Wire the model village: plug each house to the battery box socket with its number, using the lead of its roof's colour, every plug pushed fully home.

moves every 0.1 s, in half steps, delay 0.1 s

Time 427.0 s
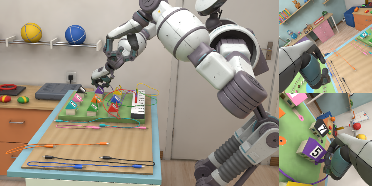C517 R447656790512584553403499523000t520548632i529563634m509556579e532562839 L485576592500600500600500490007t524461633i526421635m509446593e583582524

Re498496498
hold
hold
hold
R502506502
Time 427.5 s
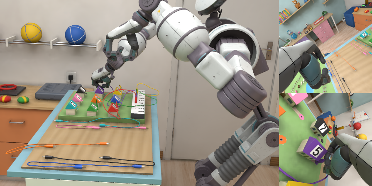C517 R448657790512584553403500523000t520548632i529563634m509556579e532562838 L485576593500600500600500490007t524461633i526421635m509446593e583582524

Rt506513494i502489494m500500501
R502504502t504505497i500499497m500499506
R502502500t504496500i499510500m500498510
Rt504492501i498513501m500499507
R500500500t504490502i498513502
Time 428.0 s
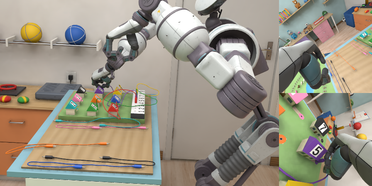C517 R448657791512584553403500523000t522547632i528568633m509554586e532562839 L485576593500600500600500490007t524461633i526421635m509446593e583581524

Rm499500506
R502498502t500498500i500502500
R504498504i500499500
Rt500501500
hold
